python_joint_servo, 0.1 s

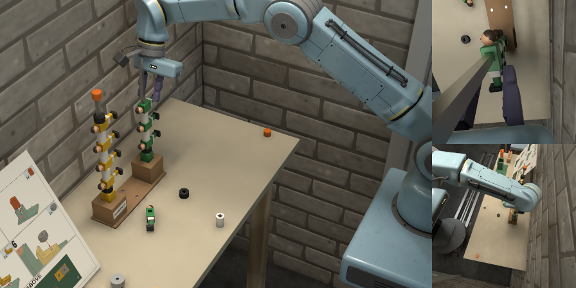R joints -2 53 -1 55 -2 87 57, 727 85 233, -1 36 -93, 100 4 1, 27. Torso joints 505. Camera -48 1194 1150, 37 -69 -62, -88 -47 1
arm.servo_j([-0.032, 0.931, -0.020, 0.960, -0.038, 1.511, 0.988])
arm.gripper.move(0.027)
torso.move(0.505)

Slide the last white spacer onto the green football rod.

arm.servo_j([-0.011, 0.891, -0.007, 0.991, -0.059, 1.555, 0.928])
